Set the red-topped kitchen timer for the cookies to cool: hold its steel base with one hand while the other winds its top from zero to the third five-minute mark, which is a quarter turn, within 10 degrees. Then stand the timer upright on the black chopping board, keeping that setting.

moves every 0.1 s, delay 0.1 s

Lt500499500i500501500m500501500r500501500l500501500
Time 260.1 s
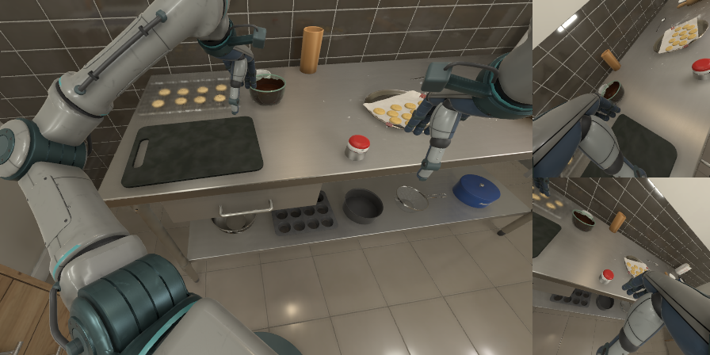C548 R562558319500600501528499596094t515490622i521603619m504605623r487605619l472601598e582513211 L484561369501600500473500404093t515510622i521397619m504395623r487394619l472398598e409558314

L504500501t500495500i500504501m500505500r500505500l500503502
L510501501
L521503502500501500500t500496500m500505500r500504500
L533504504500502500500t500498500m500502500r500502500l500502501
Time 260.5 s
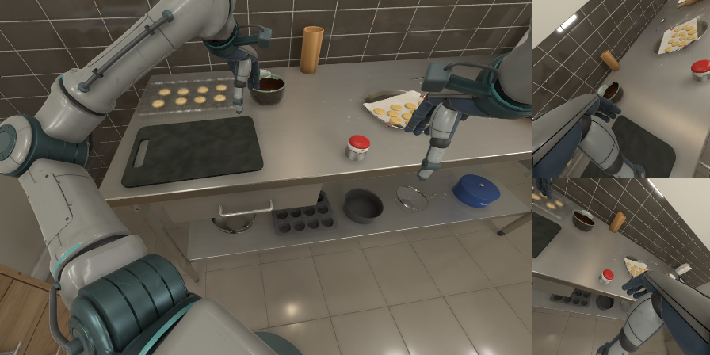C548 R562558319500600501528499596094t515490622i521603619m504605623r487605619l472601598e582513211 L488562370501600500473500404091t515505622i521400620m504399623r487399620l472401600e410556314

L541505506500503500500
L546506506500503500500t500499500i500497499
L549507506500503500500t500494501i500499500m500502500
L550507506500503499500t500499500i500501501m500501500
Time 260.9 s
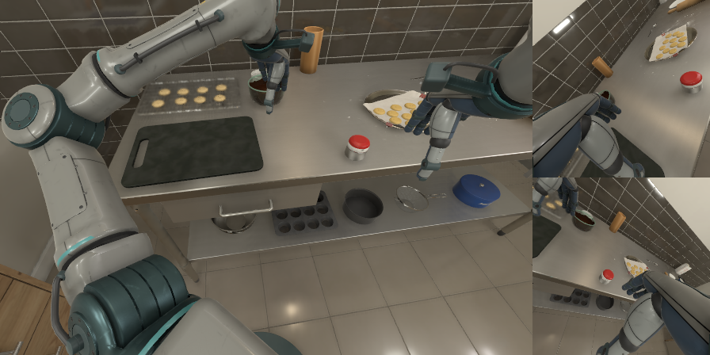C548 R562558319500600501528499596094t515490622i521603619m504605623r487605619l472601598e582513211 L506564372500600500469500405089t515504622i521399620m504401623r488400620l472403601e420547318

L549508506501503499500t500501500i500502501m500499500e536487512
L549509506501503499500m500499500e538491512
L549510506500503499500i500501501e539493510
L549511506500503499500
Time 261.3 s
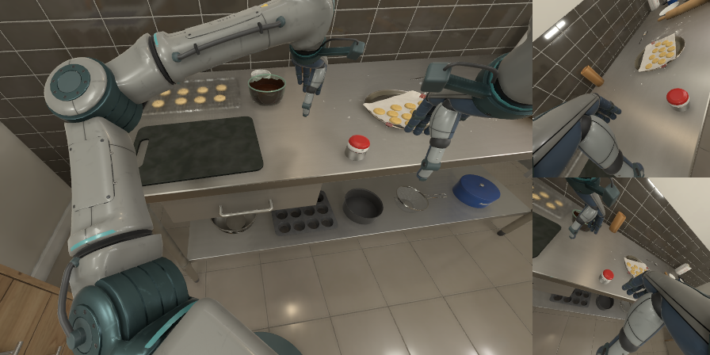C548 R562558319500600501528499596094t515490622i521603619m504605623r487605619l472601598e582513211 L528568375500600500465500406088t515504622i521401620m504401623r488400620l472403601e436540324

L548513506501503499500
L548515506501503500500
L548517506501503500500
L547520506500503499500e543509504
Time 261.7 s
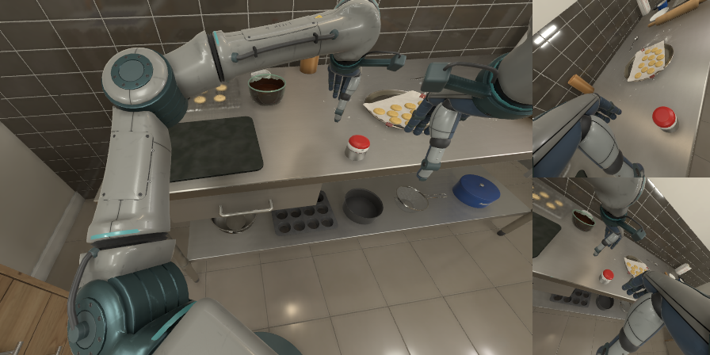C548 R562558319500600501528499596094t515490622i521603619m504605623r487605619l472601598e582513211 L549573378499600500460499408088t515504622i521401621m504401623r488400620l472403601e455538326

L543524505500502499500e538514503
L537528505501502499500
L529529504501503499500
L519529502
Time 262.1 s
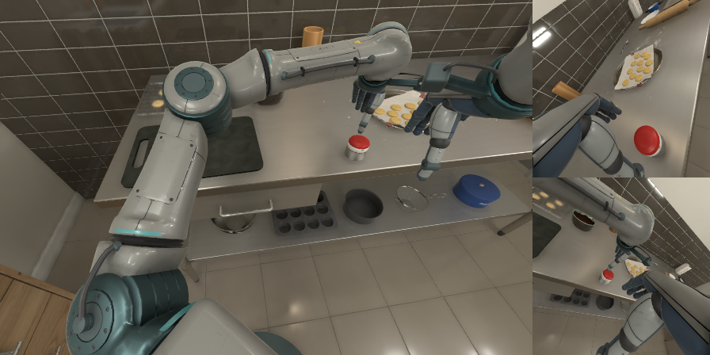C548 R562558319500600501528499596094t515490622i521603619m504605623r487605619l472601598e582513211 L567585380499600499457499410088t515504622i521401621m504401623r488400620l472403601e473543327

L510523501500501499500
L504516501
L501509501
hold
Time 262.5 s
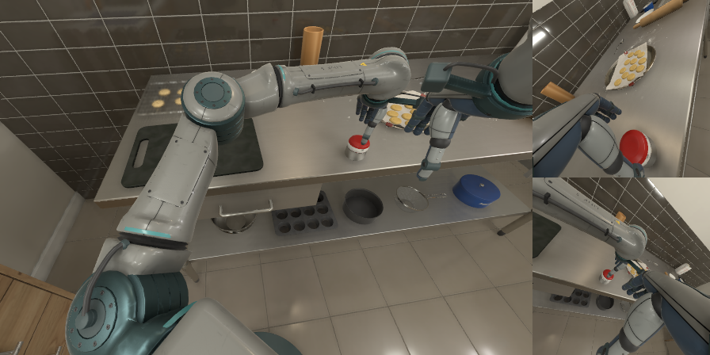C548 R562558319500600501528499596094t515490622i521603619m504605623r487605619l472601598e582513211 L571594381500600499455499411088t515504622i521401621m504401623r488400620l472403601e477547328

hold
L499501499i500501500m500501500r500501500l500498499
L498507497t500496500i500505501m500505500r500504500l500505502
L497513496i500504501r500504500e492505503
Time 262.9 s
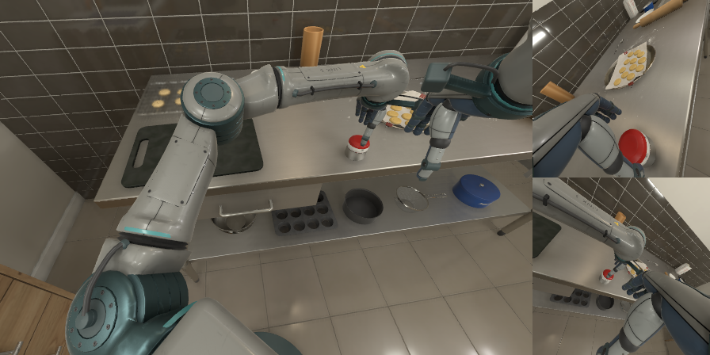C548 R562558319500600501528499596094t515490622i521603619m504605623r487605619l472601598e582513211 L571595381500600500455500411087t515504622i521402621m504401623r488401620l472402600e477547328

L497520496500501500500i500505501m500505500r500504500e494508505
L498523497t500496500i500503501m500504500r500504500l500499500e496507504
L499519498t500498500i500504501m500501500l500500501e498505502
L500512499t500493500i500505501m500501500e499504501
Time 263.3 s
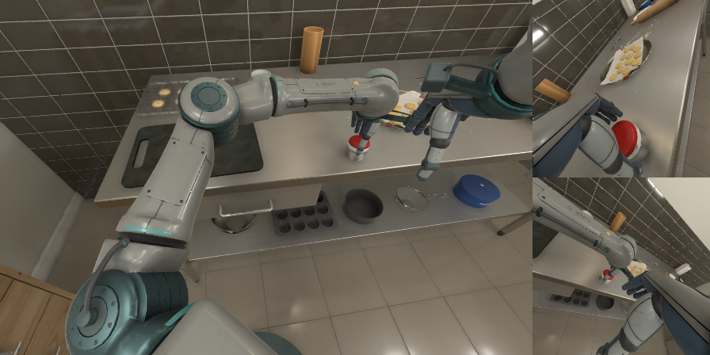C548 R562558319500600501528499596094t515490622i521603619m504605623r487605619l472601598e582513211 L570603379500600500455500411077t515499622i521408622m504407623r488406620l472406602e475550330

Lt500498500i500501500
L500501500i500499500
hold
hold
Rt500505500i500496501m500495500r500495500l500497502 Lt500496500i500506501m500505500r500504500l500504502
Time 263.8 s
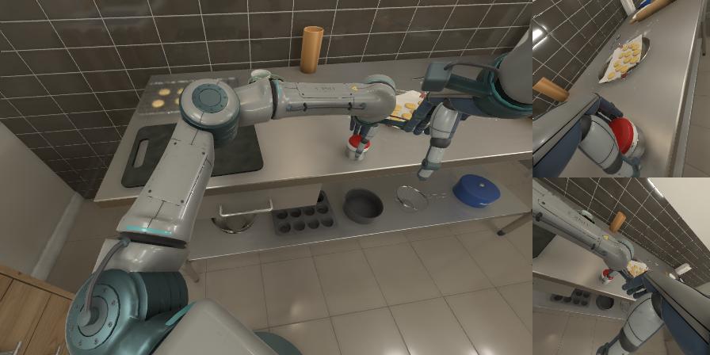C548 R562558319500600501528499596094t515490622i521603619m504605623r487605619l472601598e582513211 L570605379500600500455500411074t515496622i521409622m504407623r488408620l472407603e475551330

Li500505501
Rm500495500l500497502 Li500505501m500505500r500504500l500504502
Rt500502500r500498500 Lt500497500i500503500m500505500r500504500l500504501
Lm500505500r500504500l500504501
Rt500502500i500499500m500499500 Lt500503500m500505500r500504500
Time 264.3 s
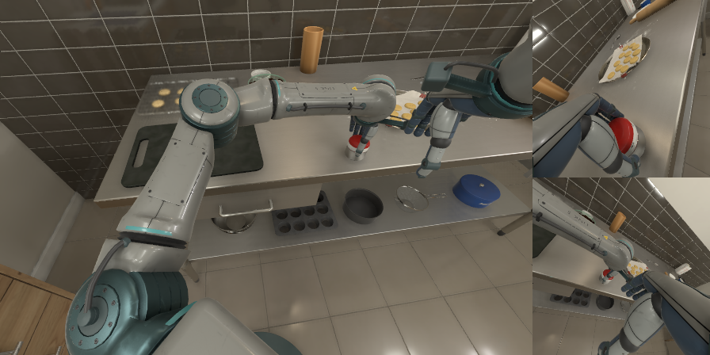C548 R562558319500600501528499596090t515495622i521599620m504600623r488600620l472598600e582513211 L569605379500600500455500411064t515492622i521414623m504413623r488412620l472412605e475551330

Rt500501500i500499501 Li500503500m499500500r500504500l501500500
Li500504500m500499500r500504500l500499500
Lr500505500
Li500503500r500505500l500501501
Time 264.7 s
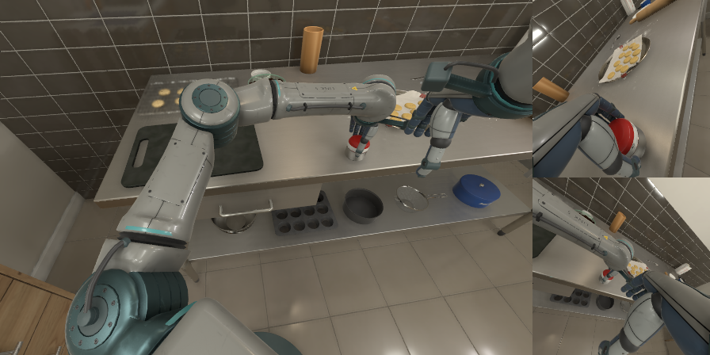C548 R562558319500600501528499596088t515496622i521599621m504599623r488600620l472598600e582513211 L570605379500600500455500411063t515495622i521418623m504415623r488417620l473414605e475551330

Lt500495500i500499500m500501500r500503500l500506502
Lt500484499i500505500m500505500
Lt501472496i500512499m500508499
Lt502465491i499519498m500512498r500502500l500503501
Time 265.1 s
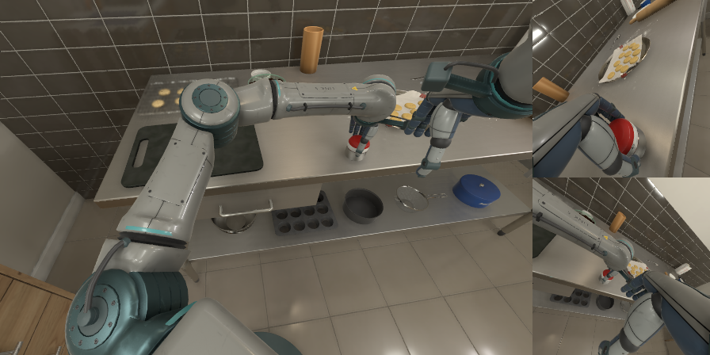C548 R562558319500600501528499596088t515496622i521598621m504599623r488600620l472598600e582513211 L570605379500600500455500411058t515490622i521419623m504416623r488421620l472418606e475551330

Li499519498
Lt502467491i499521497m500514498r500506499l500504501
R499500502500501501500 L499497500i499522497
R496500505501502503500 L499491500499499500500
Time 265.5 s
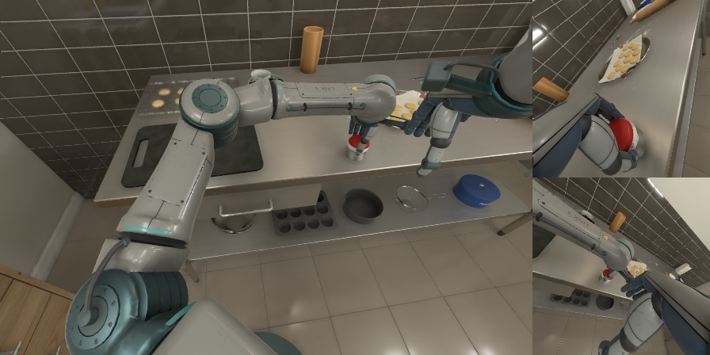C548 R562558319500600501528499596088t515496622i521598621m504599623r488600620l472598600e582513211 L569605379500600500455500411053t516486622i521420623m504417623r487422620l472422607e475551330

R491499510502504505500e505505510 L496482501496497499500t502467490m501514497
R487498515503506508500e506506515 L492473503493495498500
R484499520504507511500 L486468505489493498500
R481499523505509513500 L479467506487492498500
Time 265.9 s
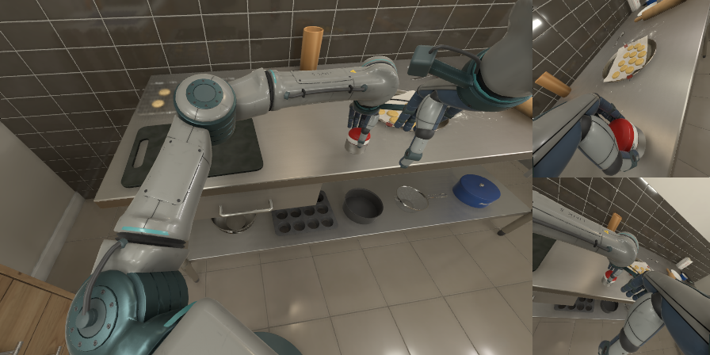C548 R557557324490599504535499594088t515496622i521598621m504599623r488600620l472598600e583515216 L567597379502600492460493409053t517487623i521421623m504418623r487423619l472424607e474548329

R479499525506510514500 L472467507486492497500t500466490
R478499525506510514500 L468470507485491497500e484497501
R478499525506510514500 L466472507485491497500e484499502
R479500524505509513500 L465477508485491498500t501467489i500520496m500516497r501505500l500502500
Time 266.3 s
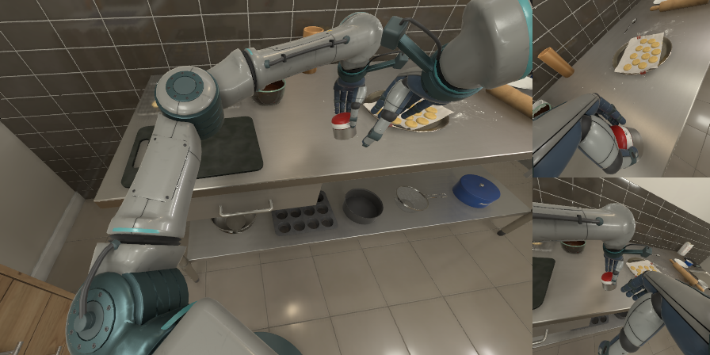C548 R547557336471595515548501588088t515496622i521598621m504599623r488600620l472598600e582516224 L555583381510595471471475408023t516468619i520435622m504426622r487424619l472424607e468545329

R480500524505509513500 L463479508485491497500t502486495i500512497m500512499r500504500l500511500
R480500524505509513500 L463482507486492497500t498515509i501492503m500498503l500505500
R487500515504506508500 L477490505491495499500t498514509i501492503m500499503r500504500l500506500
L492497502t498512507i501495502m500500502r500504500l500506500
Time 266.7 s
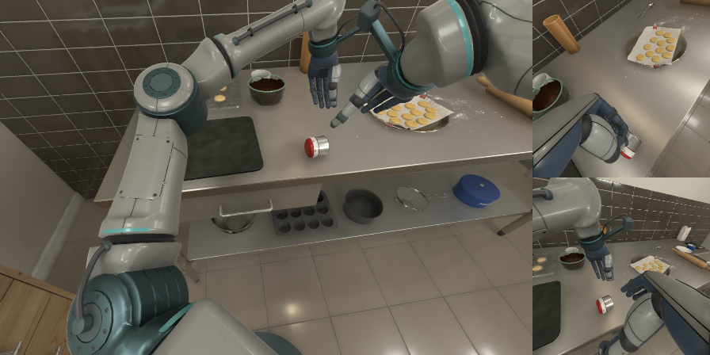C548 R538557346457586526559505581088t515496622i521598621m504599623r488600620l472598600e579517232 L540574383519587454480458412005t516458618i521440622m504435622r488429619l472431608e461544329

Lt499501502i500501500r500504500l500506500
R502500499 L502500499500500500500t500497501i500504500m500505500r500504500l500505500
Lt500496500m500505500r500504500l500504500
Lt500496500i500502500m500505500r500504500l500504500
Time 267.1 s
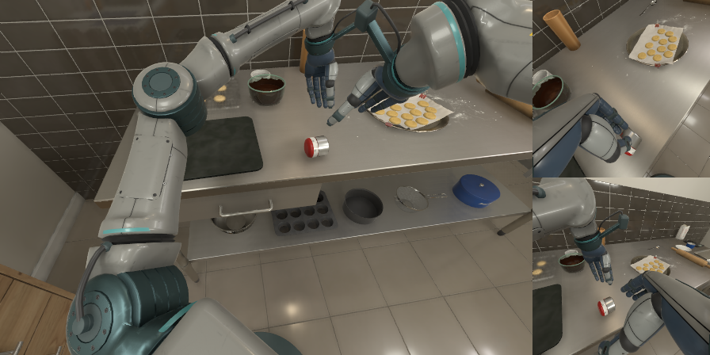C548 R538556347456586528560504580088t515496622i521598621m504599623r488600620l472598600e578517233 L539574384519586453481456412010t515463622i521439622m504438623r488433619l472437608e461544330

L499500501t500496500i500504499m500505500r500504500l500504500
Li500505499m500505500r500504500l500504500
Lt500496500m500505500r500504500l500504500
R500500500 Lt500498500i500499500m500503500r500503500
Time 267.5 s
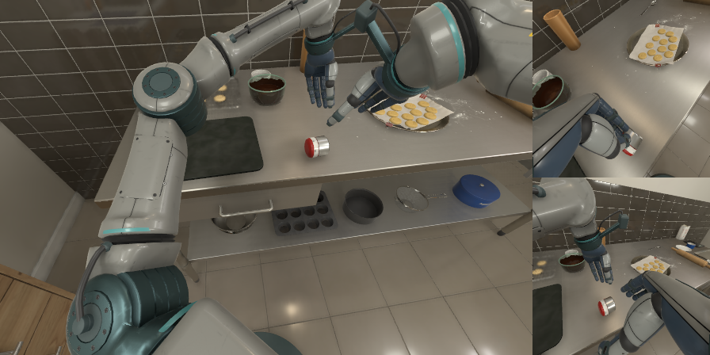C548 R538557347456586528559504580088t515496622i521598621m504599623r488600620l472598600e578517233 L539574384519586453481456412001t515459622i521444621m504444623r488438619l472442608e461544329

R500501502500499499500 L497500501499499500500t500516500i500487502m500490500r500491500l501490500
R500503504500498498500 L494498503498497499500t500529500i500474502m500475501r500480501l500474499
R501507508501496497500 L488496506497493497500t500538500i500468500m500464500r500469501l499469497
R502511513502493495500 L481495509495490495500t500526500i500475499l498475495
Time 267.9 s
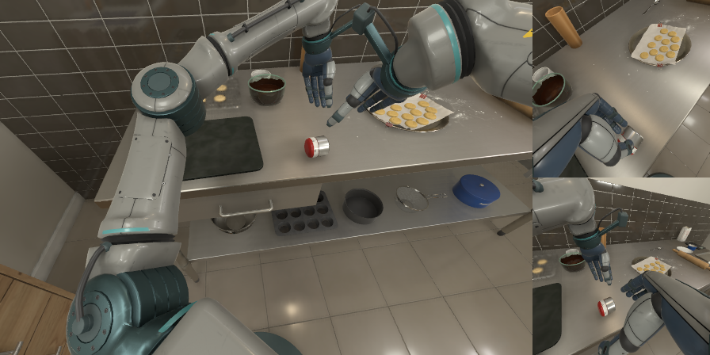C548 R538557348458587527558503582088t515496622i521598621m504599623r488600620l472598600e578517233 L538573384522585452484455412033t515476623i521427624m504430624r488427620l472427608e460544329

R503515517502491492500 L476494510493488493500t500516499m500484499r500485499l500487496
R503518520503489490500 L474493511491486493500m500494499l501493497
R503520521503488490500 L472493510491485493500
R503520521503488490500 L472493509492485493500l500499500
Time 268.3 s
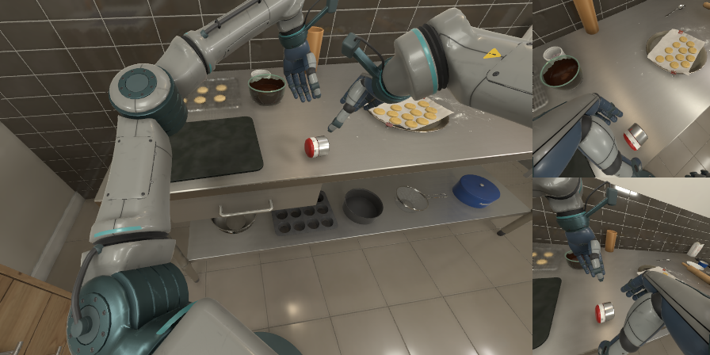C548 R540565356465591524545494589088t515496622i521598621m504599623r488600620l472598600e578521239 L528570389540576449496446416075t515497622i521408622m504408623r488407619l472408603e452545329

R503520520503488490500 L471494507491485493500l500499500e475507499
R502520519504489491500 L471494506491486493500
R502521519504489490500 L470495505492486493500
R503522519503488490500 L469494504492485493500
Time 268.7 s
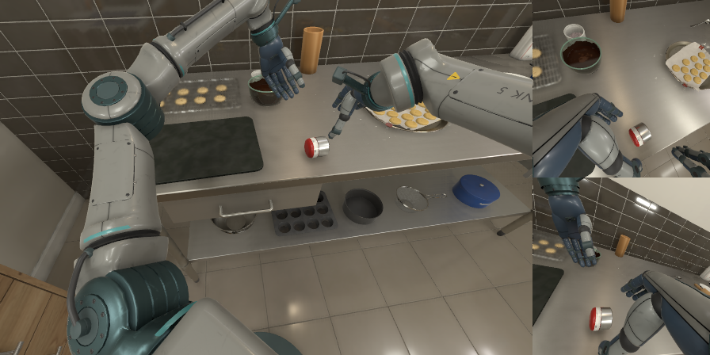C548 R541574364475594523526484595088t515496622i521598621m504599623r488600620l472598600e578528247 L516567392559564451507435424076t515498622i521407622m504407623r488407619l472407603e441547328

R502522518503488490500 L470495502491485493500
R502523517504489490500 L470496501491486493500
R501523515504489491500 L470496499492486493500
R500522513503489491500 L471496498492486493500
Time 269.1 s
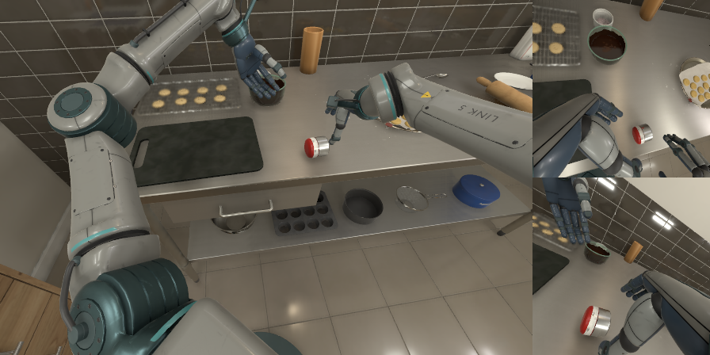C548 R543584372486596523506477597088t515496622i521598621m504599623r488600620l472598600e578536255 L503564393576551459515425435076t515498622i521407622m504407623r488407619l472407603e429550325

R499520510502491492500 L474497497492487494500
R499517508502493494500 L478498497493490495500
R500512505502495495500 L484499497495493496500
R500509502501496497500 L490499497497495498500
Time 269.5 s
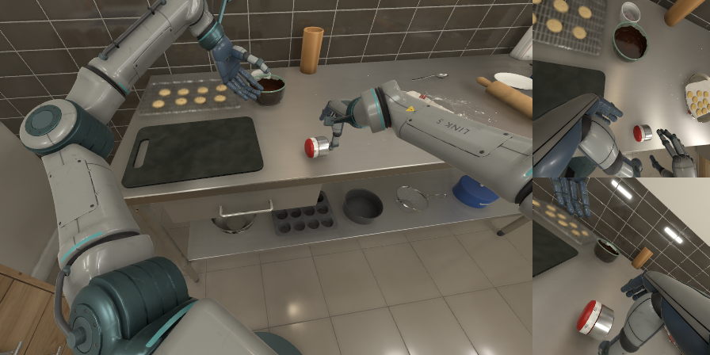C548 R543593376493597525490475596088t515496622i521598621m504599623r488600620l472598600e578543259 L493563392587539469519417447076t515498622i521407622m504407623r488407619l472407603e419554321

R500504501501498498500 L494499498499497499500
hold
R500500500500500500500
hold
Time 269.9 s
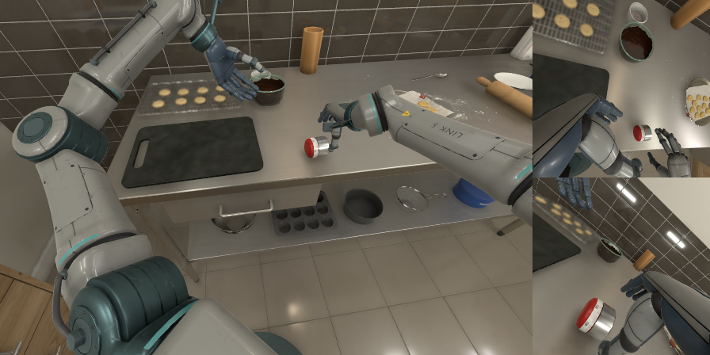C548 R543594377495597526487474596088t515496622i521598621m504599623r488600620l472598600e577544260 L490562391588537472519416449076t515498622i521407622m504407623r488407619l472407603e416556319

Rt500501500i500499500m500499500l500499500
R500503501t500505500i500495501m500495500r500496500l500496502
R499509501i500496501l500498501
R499517503i500500501m500495500r500496500l500497502
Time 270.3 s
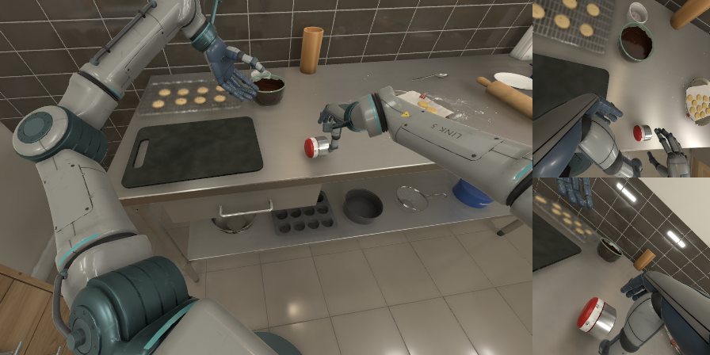C548 R543595377495597526487474596083t515499622i521596621m504596623r488598620l472596601e577544260 L490562391588537472519416449076t515498622i521407622m504407623r488407619l472407603e416556319

R499525506t500502500i500498501m500498500r500497500
R499526506e494510508
R498522505
R499516504 L500500500
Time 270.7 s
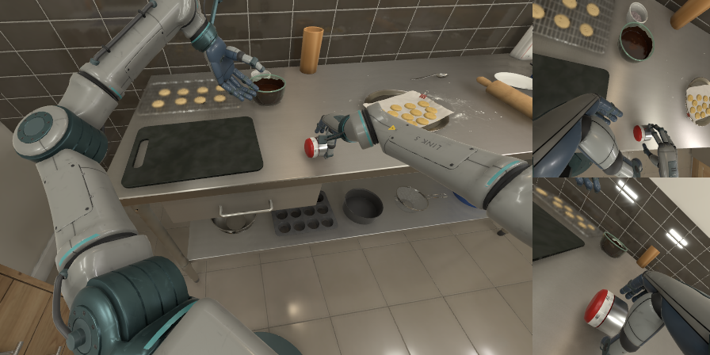C548 R542605379495597525487474596077t515502622i521593622m504593623r488594620l472594603e576548263 L490562391588537472519416449076t515498622i521407622m504407623r488407619l472407603e416556319

R499510503
R500505502
R500502500
hold
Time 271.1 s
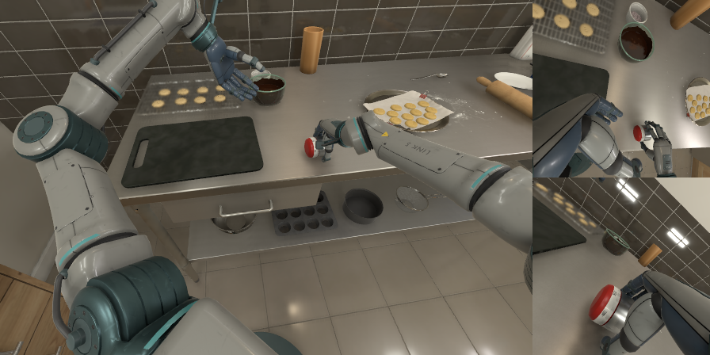C548 R542609380495597525487474596077t515502622i521593622m504593623r488594620l472594603e575551265 L490562391588537472519416449076t515498622i521407622m504407623r488407619l472407603e416556319

R500500500
Ri500499500m500499500l500499500
Rt500504500i500495501m500495500r500496500l501496502
Ri500496501l501497501
Rt500504500i500491501m500495500l501500500
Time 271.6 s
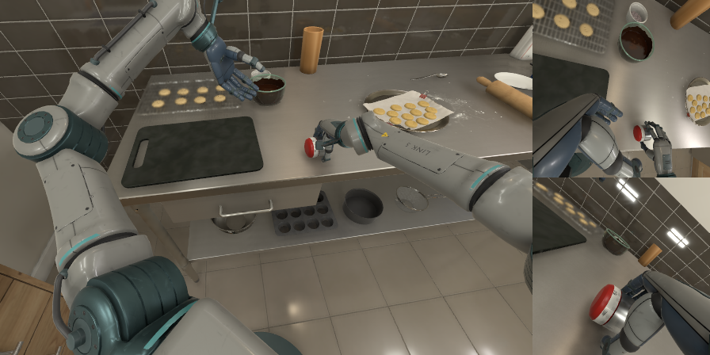C548 R542609380495597526487474596072t515503622i521590623m504591623r488592620l472591603e575551265 L491562391588537472519416449076t515498622i521407622m504407623r488407619l472407603e416556319

Rt500503500i500495500m500495500r500496500l500497501
Rt500503500i500496500m500495500r500496500l500496501
Rt500503500i500497500m500495500r500496500
Rt500498500i500495500m500495500r500496500
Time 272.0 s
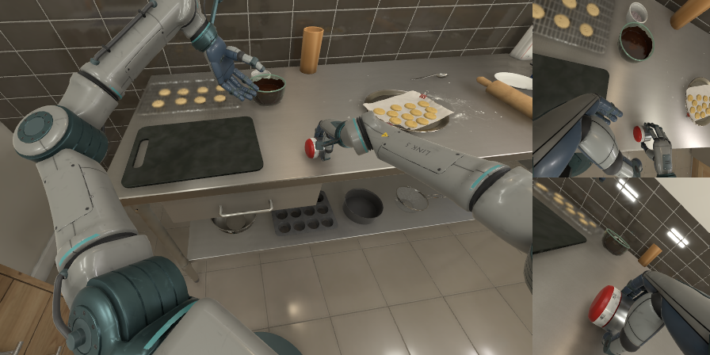C548 R542609380495597526487474596062t515507622i521584623m504585623r488587620l472588605e575551265 L490562391588537472519416449076t515498622i521407622m504407623r488407619l472407603e416556319

Rm500495500r500496500l500501500
Ri500501500m500495500r500496500l500502500
Rm500495500r500496500
Rt500508500i500496500m500498500r500492500l500493502
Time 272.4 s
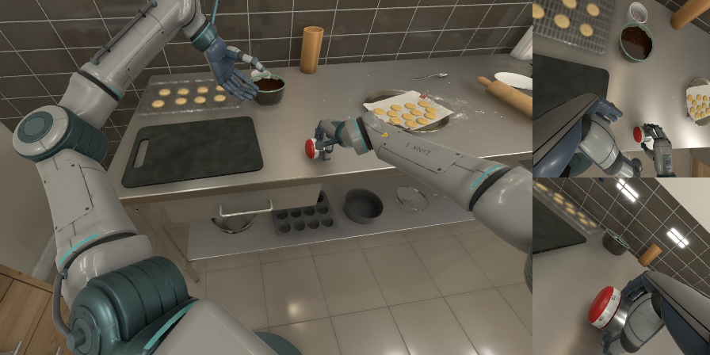C548 R542609380495597526487474596061t515505622i521581623m504580623r488583620l472588605e575551265 L490562391588537472519416449076t515498622i521407622m504407623r488407619l472407603e416556319

Rt501522498i500488499m500495499l500488503
Rt502534494i499481498m500491498
Rt502535492i499481497m500488497
Rt502536491i499478497m500485497r500496500l500495501
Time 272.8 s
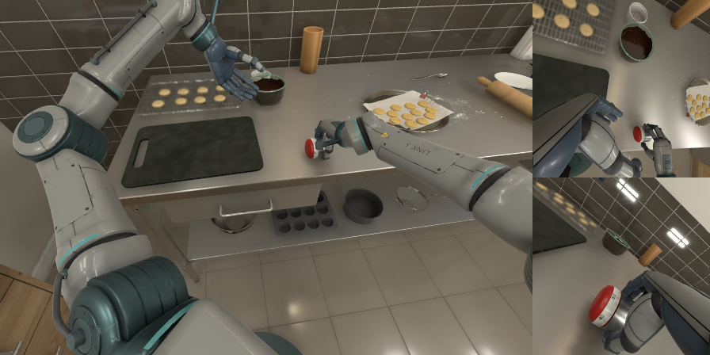C548 R542609380495597525487474596056t516510622i521579623m504580623r488576620l472577607e575551265 L490562391588537472519416449076t515498622i521407622m504407623r488407619l472407603e416556319

Re506509500
Ri500477496m501484496e510515500
R500499500i500476496e510516500
R500496500e507511499
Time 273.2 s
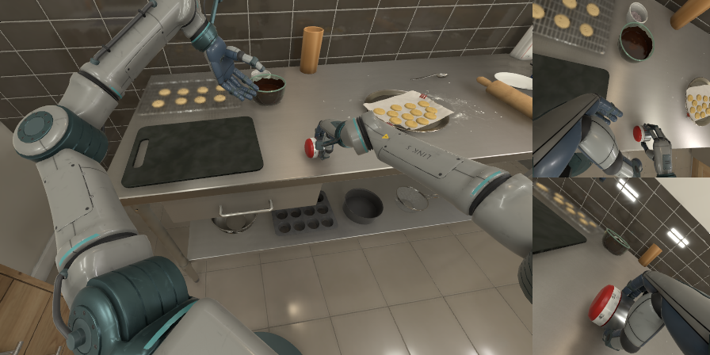C548 R542609380495597525487474596055t516511623i521580623m503580623r488572620l472574608e577554265 L491562391588537472519416449076t515498622i521407622m504407623r488407619l472407603e416556319

R500490500
R498479500500502502500
R495466500500506505500
R491459499500510508500
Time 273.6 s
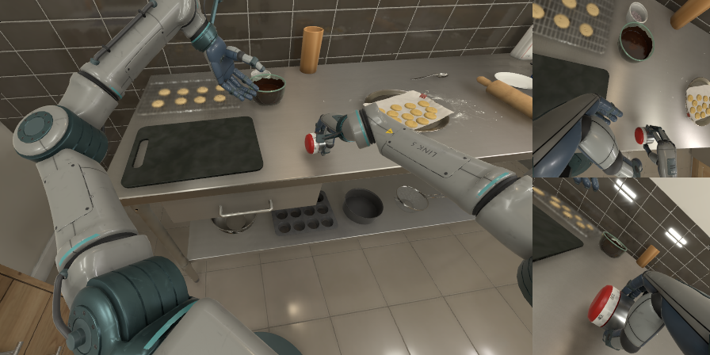C548 R541603380494596525490474596055t516511623i522580623m503580623r488572620l472573608e578555264 L490562391588537472519416449076t515498622i521407622m504407623r488407619l472407603e416556319

R485455499500511510500
R477456499500512510500
R470461499500513510500
R464466500500513510500
